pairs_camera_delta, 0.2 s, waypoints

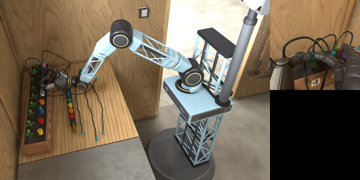R -607 -60 1634, -99 -2 11, 10 -64 76, 3, tips 0 -19 159, 30 96 176, 0 7 163, -30 95 176. Base. Camera 2073, 2 -75 -66

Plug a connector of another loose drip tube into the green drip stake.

position x=+1 y=+13 z=+12 rotation rx=-0.1 ry=-0.1 rz=+0.9 grip=-3 thumb thumb_x=+0 thumb_y=+27 thumb_z=-20 index index_x=+0 index_y=+0 index_z=+0 middle middle_x=+0 middle_y=-40 middle_z=-38 ring ring_x=+0 ring_y=+0 ring_z=+0 | base forward=+0 left=+0 turn_left=+0.0
